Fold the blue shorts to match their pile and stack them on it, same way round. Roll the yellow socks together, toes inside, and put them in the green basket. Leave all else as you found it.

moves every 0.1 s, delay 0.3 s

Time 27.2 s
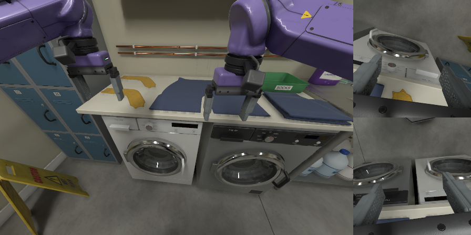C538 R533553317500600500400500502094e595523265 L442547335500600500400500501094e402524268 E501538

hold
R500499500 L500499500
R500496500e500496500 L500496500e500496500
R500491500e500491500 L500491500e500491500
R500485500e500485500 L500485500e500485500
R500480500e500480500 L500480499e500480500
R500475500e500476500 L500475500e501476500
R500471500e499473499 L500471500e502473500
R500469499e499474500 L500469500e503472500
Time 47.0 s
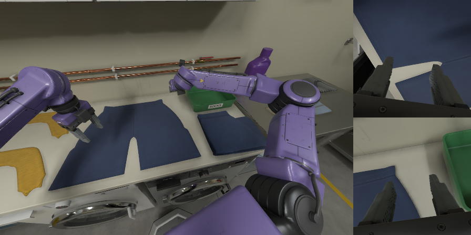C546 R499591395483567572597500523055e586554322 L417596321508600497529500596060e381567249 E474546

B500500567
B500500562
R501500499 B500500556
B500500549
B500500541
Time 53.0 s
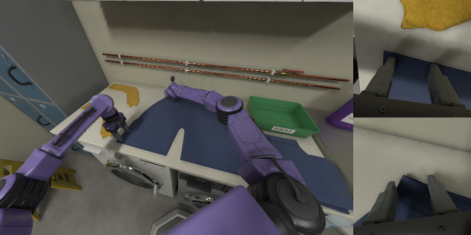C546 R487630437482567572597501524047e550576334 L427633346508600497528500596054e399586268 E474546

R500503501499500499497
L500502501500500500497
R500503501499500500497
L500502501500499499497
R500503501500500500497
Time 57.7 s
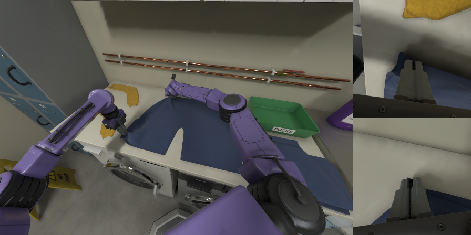C546 R489625436483567572598504520007e553573334 L431624345509600497528500596003e399582268 E474546

R517479497500507507500 L525471493
R518480497500508507495 L526471493499500498500
R519480496500508507500 L527472492e509484506
R519481496500508507500 L528473492499500498500
R520481496500508508500 L528474492
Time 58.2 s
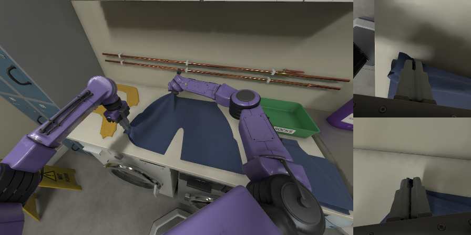C546 R496615434484566574599513510004e562568333 L442610342511599496527500596003e401574269 E474546

R520481496499508508500 L528474492499500498500
R521482495499509508500 L529475492
R521482495499509508500 L531476491499500498500
R521484495500509508500 L531476491e513485504
R521484496500509508500 L531477491500500498500e513488505
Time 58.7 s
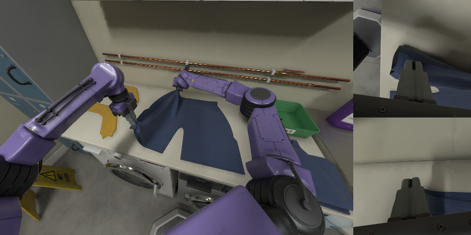C546 R504607432485565575597524498004e571565331 L454598338513599495527501596003e405566271 E474546

R521486495500509508500 L531478491500500498500
R521486495500509509500 L532479491499501497500
R521487494499509509500 L533480491
R522488495499510509500 L534480491499500498500
R523490494499510509500 L534481490499500498500
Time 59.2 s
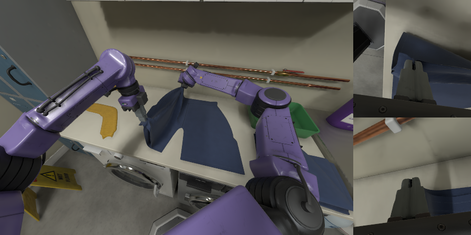C546 R513601429487563577592537485004e580564327 L468588334516599495527501596003e411560273 E474546

R523492494500510509500 L534482490
R523494494500510509500 L534483490500500497500e519491504
R522496494500509508500 L534484490e519493503
R519498495499508507500 L529487492500500498500
R514499496499506506500 L522490494499500498500
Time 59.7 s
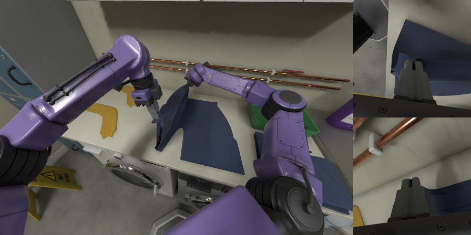C546 R522597427490562578584548473004e586564324 L482580330518598494528501596003e418554274 E474546

R508499498 L512494496
R503500500500502502500
L500499499
hold
hold
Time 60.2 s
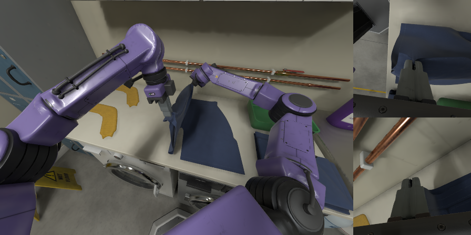C546 R529596425491562578576555465004e592565321 L492575327521598493527501596003e425551275 E474546

hold
hold
hold
hold
hold
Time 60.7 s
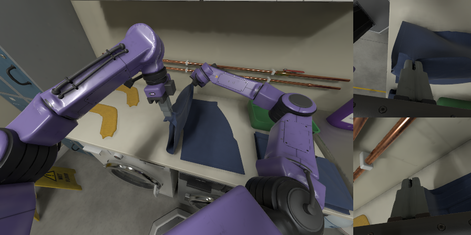C546 R529596425491562578576555465004e592565321 L492575327521598493527501596003e425551275 E474546

hold
hold
hold
hold
hold
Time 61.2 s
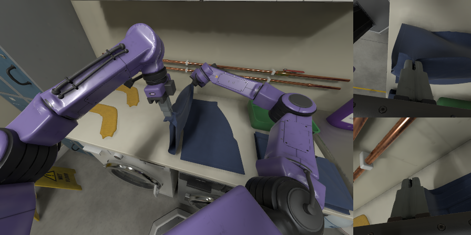C546 R529596425491562578576555465004e592565321 L492575327521598493527501596003e425551275 E474546

hold
hold
hold
hold
hold
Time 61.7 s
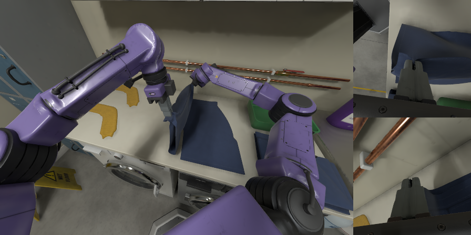C546 R529596425491562578576555465004e592565321 L492575327521598493527501596003e425551275 E474546

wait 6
R499500500 L499500499
R497500500 B500500498
R496500501 L498500499 B500500496
R496499501 L498500499 B500500493
R495499501500499500500 L497500499500499500500 B500500491
R493499501 L496499499 B500500489
R490500501501498500500 L494499499500498500500 B500500488
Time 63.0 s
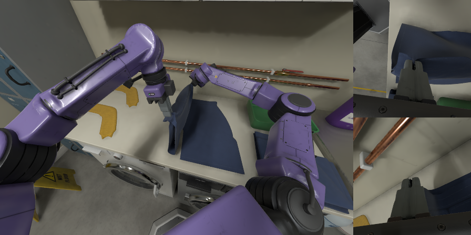C546 R528596425491562578576555465004e591564322 L492575327521598493527501596003e425551275 E474546

R486500502501498500500 L492499499 B500500486
R482500502500498500500 L490500498500498500500 B500500484
R479500502500498500500 L489500498500498500500 B500500482
R477500502500497500500 L488500497500497500500 B500500481
R474500501500496500500 L486500497499496500500 B500500480
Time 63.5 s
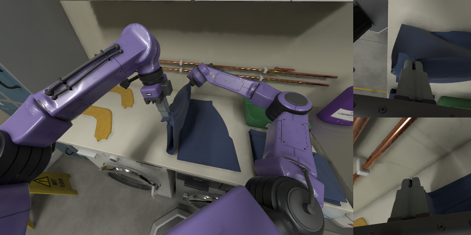C546 R524596425489561578577555467004e589564323 L489575327521598494525500597003e422551274 E474546

R471500501500496500500 L485500497499496500500 B500500479
R469500501500496500500 L484499497499496500500e486501495 B500500478
R467500501500496500500e480502509 L483499496500496500500e485502495 B500500477
R466499501500495500500 L482499495500495500500e483503494 B500500476
R465500500500495500500 L481500495500495500500 B500500475
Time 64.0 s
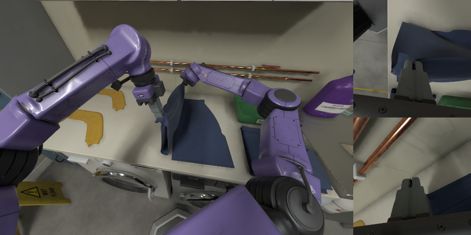C546 R511596426485562577579555471004e581563327 L483575326522597495519501598003e416550272 E474546

R463499500501495500500 L481500494500495500500 B500500474
R462500498501495500500 L481500494499495500500 B500500474
R460500498501495500500 L480499494499495501500 B500500474
R459499497500495501500 L479499493499495501500 B500500474
R459500496500495501500 L479499492500495500500 B500500474
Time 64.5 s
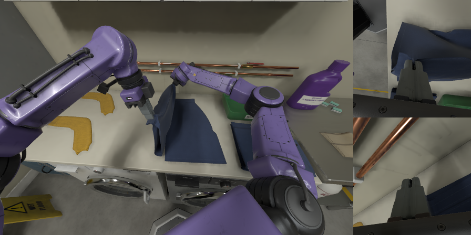C546 R495596426479562576581555478004e571563330 L475575324522597497511500599003e408551269 E474546

R459500495500494500500 L480500492500494500500e482503489 B500500474
R459500495501494500500 L480500492500494500500 B500500475
R459500495500494500500 L480500492499494500500 B500500475
R460500494500495500500 L480500492500495500500 B500500476
R461499493500495500500 L481499491500495500500 B500500477
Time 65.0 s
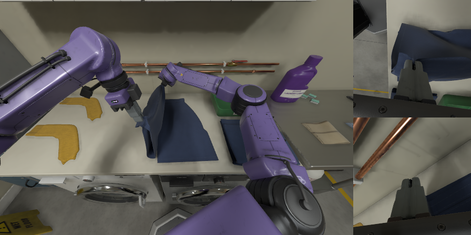C546 R477596424472562574582555485004e558563333 L466575321522598499502500600003e400551264 E474546

R462499492501495500500 L482499491500495500500 B500500478
R464499492501495500500 L482499490499495500500 B500500479
R466500492500495500500 L483500491499495500500e487503488 B500500481
R467500492500496501500 L484500491499496500500 B500500483
R469500492500496500500 L485500492500496500500 B500500484
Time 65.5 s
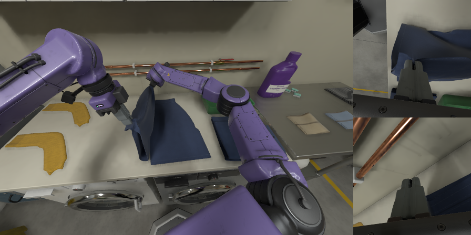C546 R459596421466562571583555492004e546564333 L457575317522598501494500600003e393551258 E474546

R471500492500496500500 L486500492500496500500 B500500485
R475500493500496500500 L488499492500496500500 B500500487
R477500493 L489499493500497500500 B500500489
R479500494501497500500 L491499494499498500500 B500500490
R481500494 L491500495499498500500 B500500492
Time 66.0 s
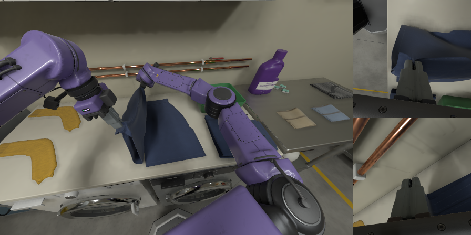C546 R446596418461562568584555498004e535565331 L450575314522598503487500599003e388552253 E474546

R485500495500498500500 L493500495500498500500 B500500495
R488499496500499501500 L494500495500498500500 B500500497
R489499496500498501500 L495499496
R492499497 L496499497500499500500
R494500498 L497500498500499500500
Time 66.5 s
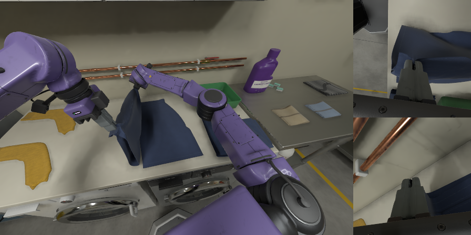C546 R438596415459562567584555501004e528566329 L446575312521598503483500599003e385552249 E474546

R496500499
hold
hold
hold
hold
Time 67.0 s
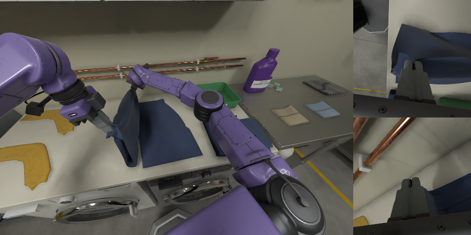C546 R435596414458562566583555502004e526566329 L445575311521598504482500598003e384552248 E474546

R500500500
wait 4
R502503501499502502500 L507499502
R504507502498505504500 L514499504500501499500
R507512504497508507500 L525499506501501498500
R510514505496510508500 L533499508501501497500
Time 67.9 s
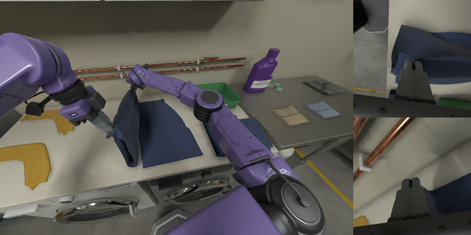C546 R435596414458562566583555502004e526566328 L445575311521598503482501598003e384552248 E474546

R511513504496509507500 L537503508e515502519
R512509504497508506500 L538507508501501497500
R512507503497506505500 L538512506
R512507503498506505500 L537513506501500497500
R512507503497506505500 L537515506500500497500e516507518
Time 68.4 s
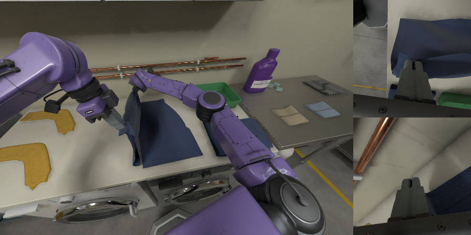C546 R438601415459561568577563490003e530568330 L457576314524597504483500598003e391551255 E474546

R512507503498506505500 L537516506500500497500e517509519
R512507503497506505500 L536517506500500497500e517511519
R512508503497506504500 L536518506e517510517
R512509503497506504500 L535519505500500497500e517511516
R512509503498506505500 L534520505e518512516
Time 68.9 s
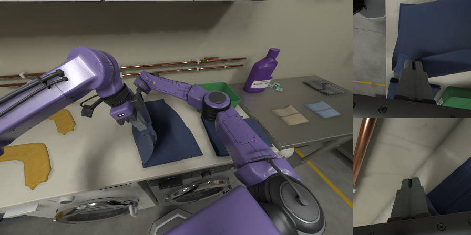C546 R443603416461561569571568481003e535569332 L473582317527596505483500599003e398554263 E474546

R513509504498507505500 L534521505500501497500
R512509504497507505500 L534521506
R512510504497507505500 L533522505501500497500
R511510503497506505500 L532523504501500497500
R511510503498506505500 L532524504500500497500e518516512
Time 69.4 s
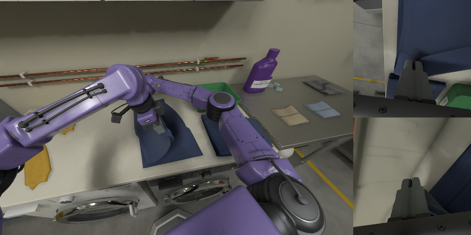C546 R449607417462561570564572472003e540571333 L488591320530595505483500599003e406559271 E474546

R511510503498506505500 L532525504500501497500e521517513
R511511504498506505500 L532526504e520517511
R512512505498506505500 L530527503500501497500e519518510
R511513504498506505500 L529528502
R511514504498506505500 L529528502499500497500
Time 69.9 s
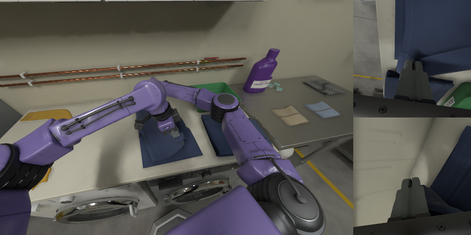C546 R454612418464561570555575463003e545574334 L502602323532594506483499598003e415565276 E474546

R510514504498506504500 L528530502
R509515504498506504500 L526531501500501497500
R508516505498505504500 L524533500e515522505
R507516504499505504500e500507501 L520534499e513524504
R504514504e500509500 L516530498499501498500
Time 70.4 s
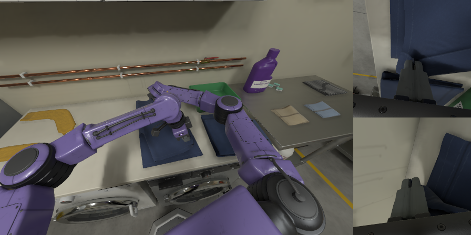C546 R459618419465562571547576456003e548576334 L513614326534594507482499598003e423571279 E474546

R502511503500503502500 L513524497
R500506503 L509513496
R499502503
L505502494
hold
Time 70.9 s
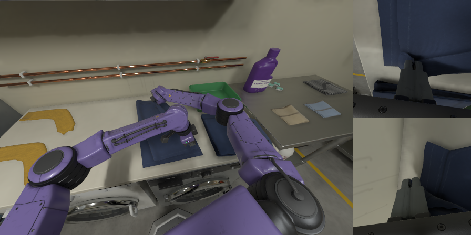C546 R463624419467562571542577452003e550579334 L519626327535593508481498598003e427577280 E474546

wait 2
L506497494498502499500
L509493494497503499500
L513487494496503500500
L517485494496503500500
L522486494
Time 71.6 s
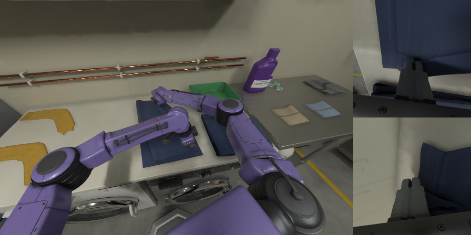C546 R463625419467562571542577452003e550579334 L519626327535593508482498598003e428577280 E474546

L526491494
L529496494e524503503
L530501493
L530506492
L528511491
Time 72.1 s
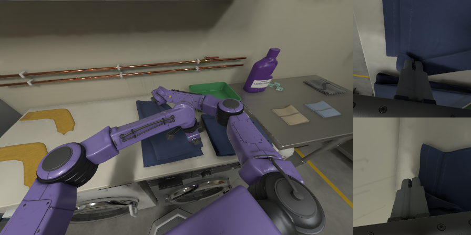C546 R463625419467563570542577452004e551579334 L525621328533594507482499598003e436573281 E474546

L522513492
L518511491
L514507491
L511504490
hold
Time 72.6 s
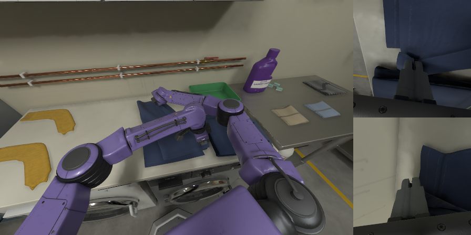C546 R463625419467563570542577452003e551579334 L532625329532594507482499598003e443575281 E474546

L510501489
hold
L510499489
R494495505 L505494489
R493492505 L498487488496504498500
R492488504502502502500 L489478487496504499500e486494500
